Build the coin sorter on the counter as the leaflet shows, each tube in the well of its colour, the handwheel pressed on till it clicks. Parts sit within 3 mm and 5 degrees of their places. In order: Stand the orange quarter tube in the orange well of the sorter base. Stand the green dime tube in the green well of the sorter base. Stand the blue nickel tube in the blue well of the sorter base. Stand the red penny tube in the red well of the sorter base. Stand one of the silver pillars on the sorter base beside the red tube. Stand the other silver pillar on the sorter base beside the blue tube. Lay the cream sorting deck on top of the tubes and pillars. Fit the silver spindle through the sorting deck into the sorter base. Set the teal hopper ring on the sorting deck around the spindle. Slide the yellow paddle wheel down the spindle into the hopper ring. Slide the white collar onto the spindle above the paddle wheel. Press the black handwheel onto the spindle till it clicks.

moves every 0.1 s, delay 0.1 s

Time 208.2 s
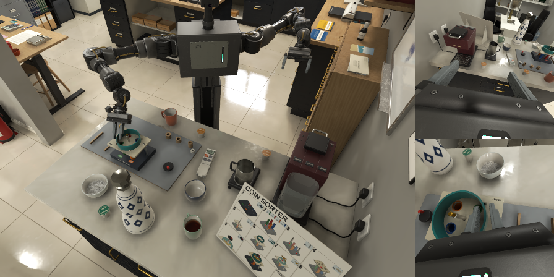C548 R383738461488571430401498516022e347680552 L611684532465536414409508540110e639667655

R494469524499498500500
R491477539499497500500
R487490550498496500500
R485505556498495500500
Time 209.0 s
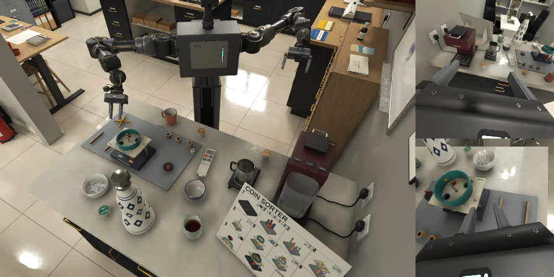C548 R375731491494567426400499507038e339682590 L610684532465536414409508540110e639667655

R488530549498496500500e516518577
R488534547498496499500e522522574
R489536543498496499500e527527564
R491534535498496499500
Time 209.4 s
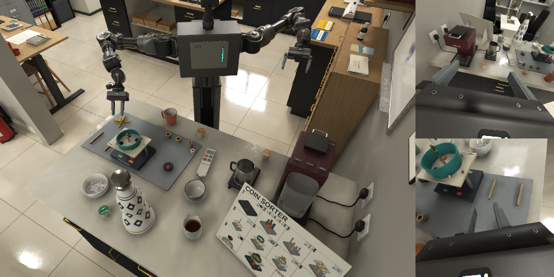C548 R370743510498566425400499502038e345689620 L611684532465536414409508540110e639667655

R493531525
R496524515
R499517506
R500509501
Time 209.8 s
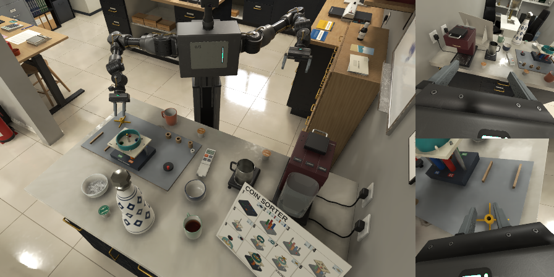C548 R367756522501564423400500498038e354698635 L611684532465536414409508540110e639667655

hold
hold
hold
R500504501
R499509502
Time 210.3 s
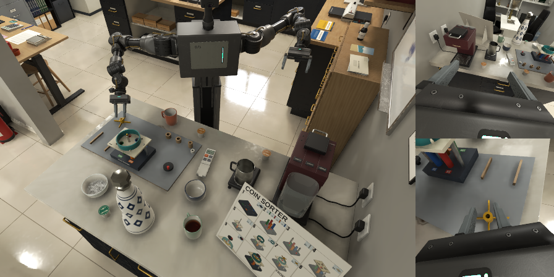C548 R367758522501564423400500498038e354699636 L611684532465536414409508540110e639667655

R498514502
R498516502
R499514501
R500509501e504510501
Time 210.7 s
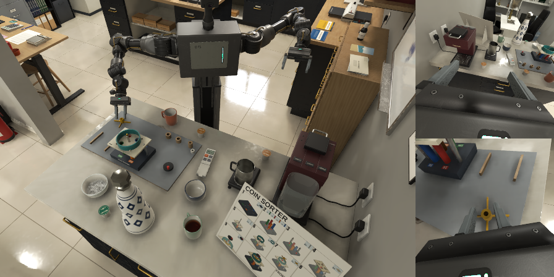C548 R367763523501564423400500498038e355702636 L611684532465536414409508540110e639667655

R500504500
hold
hold
hold
R500500500500499500462
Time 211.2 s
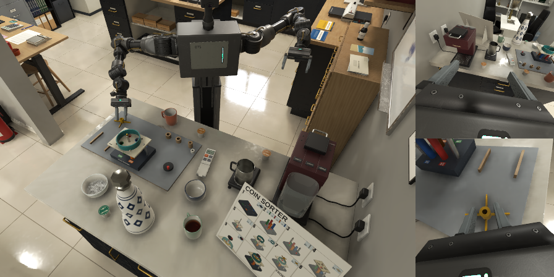C548 R367765523501564423400500499038e356705637 L611684532465536414409508540110e639667655

hold
hold
hold
hold
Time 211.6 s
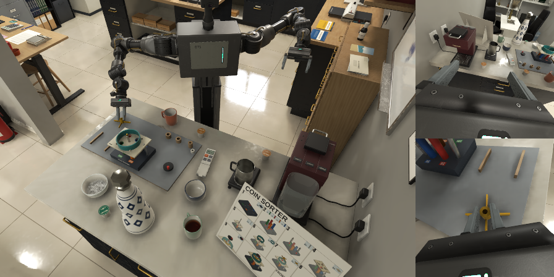C548 R367765523502564423400500498023e356704637 L611684532465536414409508540110e639667655

hold
R500496500
R500487500500501500500
R502474496
R504460490500502500500
R509451482500503500500
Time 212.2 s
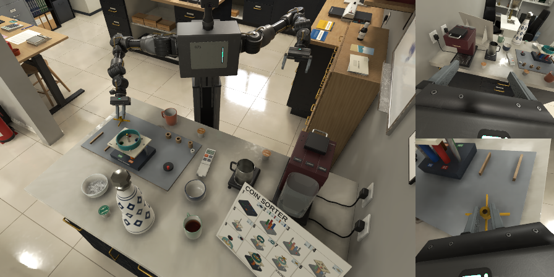C548 R367760522501564423400500499023e355701636 L610684532465536414409508540110e639667655

R512450474500504500500e478468464
R516454466500505500500e475472449
R517459460500506500500
R520462456500506500500
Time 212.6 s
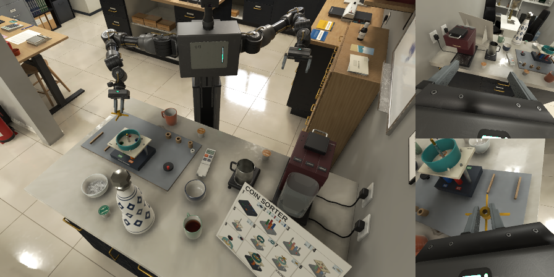C548 R371741513498564423400501503023e346688623 L611684532465536413409508540110e639667655

R521466454500507500500
R522470453500507500500
R522473452500508501500
R520477455500507501500
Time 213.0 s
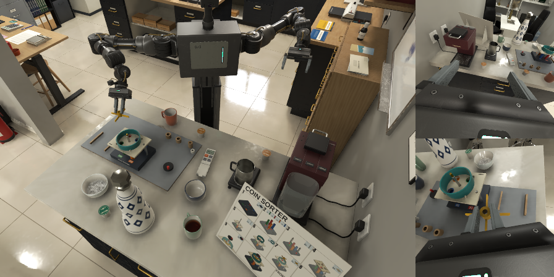C548 R379727496492564424401501512023e339679590 L610684532465536413409508540110e639667655

R515483463500506501500
R512489471500505500500e515488447
R511491476500505500500e515479458
R513489472500505500500e519471457
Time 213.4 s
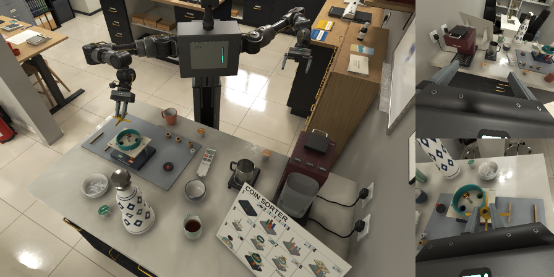C548 R386720480485564425402501520023e344677560 L611684531465537414409508540110e639667655

R518490462500506500500e527466450
R520493456500507501500e532466448
R519500459500506501500e532469456
R514506470500504500500e526478469
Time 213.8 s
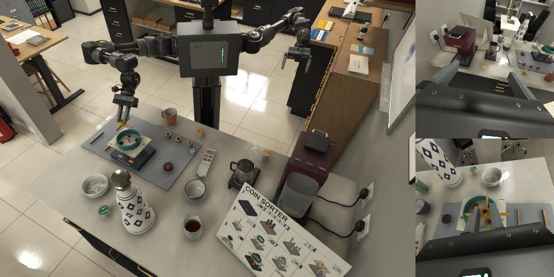C548 R393717466479564426404500527023e353665542 L610684532466536413409508540110e639668655

R506510486e514489485
R501509497e506498494
R499506501e502499499
R500503501500500500500
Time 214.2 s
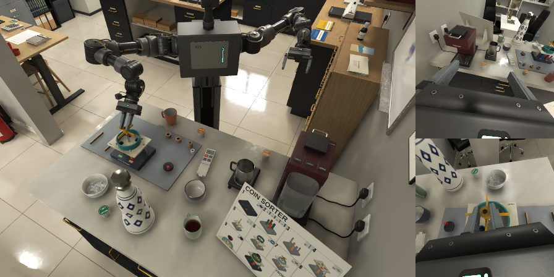C548 R396719458476564427405500531023e360659533 L611684532465536414409508540110e639667655

hold
R501500500
hold
R499502501
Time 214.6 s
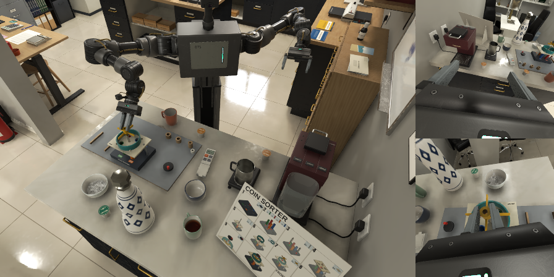C548 R396720458476564427405500531023e360658533 L611684531465536414409508540110e639667655

R499505501
R500507500500499500500
R501506500
R501504500
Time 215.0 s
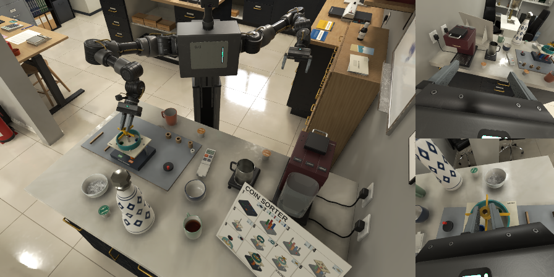C548 R396722458476564427405500531023e360659533 L610684532465536414409508540110e639667655

R500504500
R500504500
R500505500
R500505500
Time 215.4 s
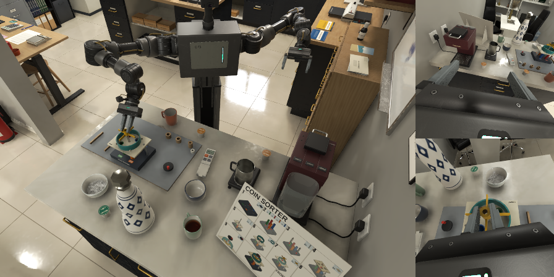C548 R396723458476564427405500531023e360660533 L611684532465536414409508540110e639667655

hold
R500501500
hold
hold
R500506500
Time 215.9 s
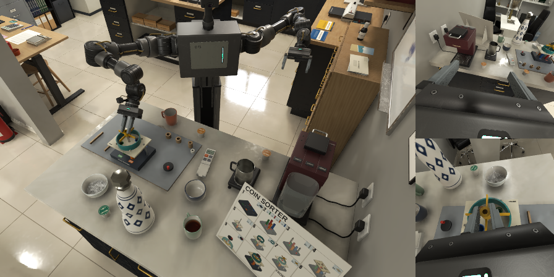C548 R396725458477564427405500531023e360661533 L611684532465536414409508540110e639667655

R500512500
R499520500
R499523500
R500523500
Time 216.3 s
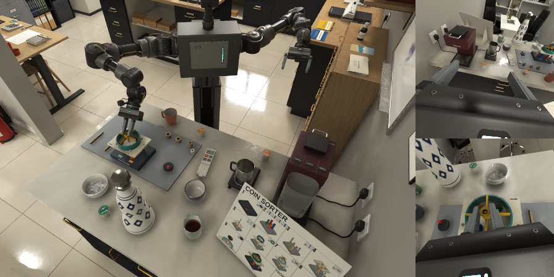C548 R396730458476564427405500531023e360663532 L611684532465536414409508540110e639667655

R500518500
R500512500
R500507501
hold
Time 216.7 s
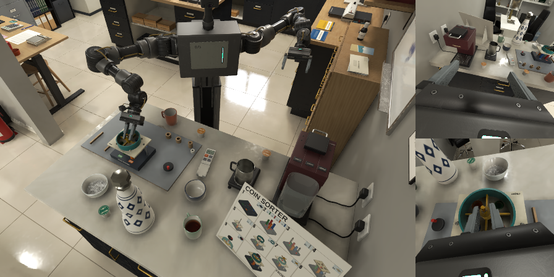C548 R396737458476564427405500531023e359668531 L611684532465536414409508540110e639667655

R500502500
R500501500
hold
hold
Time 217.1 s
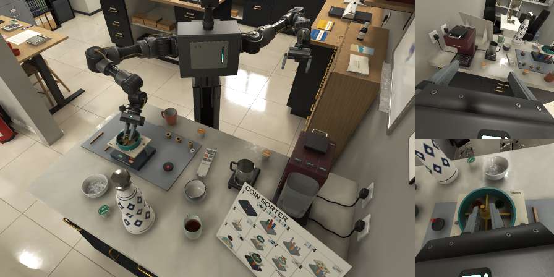C548 R396737458477564427405500531023e359669532 L611684532465536414409508540110e639667655

hold
hold
R500500500500500500516
hold
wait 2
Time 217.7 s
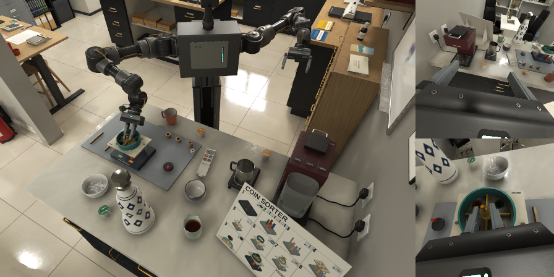C548 R396738458477564427405500531029e359669532 L611684532465536414409508540110e639667655

hold
R500500500
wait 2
R500492500
R502482500
R509467500500498500500
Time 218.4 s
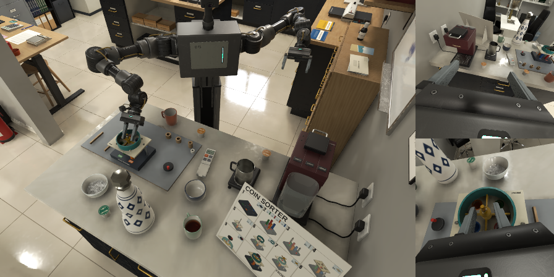C548 R396737458477564427405500531039e359668532 L611684532465536414409508540110e639667655

R517457501500496500500e508471498
R531458501501493500500e516461493
R545470502502490500500e523464486
R555487502502487500500e528477479
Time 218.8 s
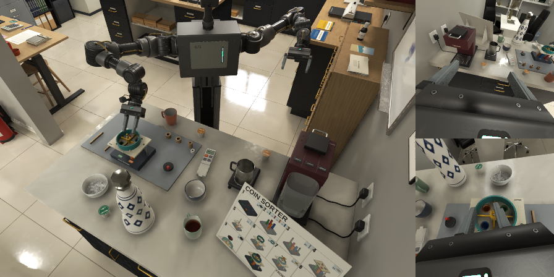C548 R403722459481564426403501525039e362658531 L610684532465536414409508540110e639667655

R559501502502486500500e529488475
R559513503502486500500e530497472
R558520503502486500500e531504471
R557525504502486499500e531510472
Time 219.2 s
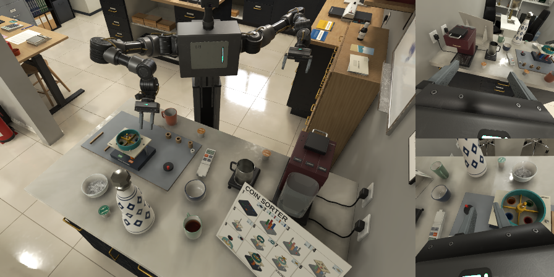C548 R425721460494566425400500508039e374651521 L611684532465536414409508540110e639667655

R555527504502487499500e529514474
R553530504502487500500e526523475
R551533503502487500500
R549536503502488500500
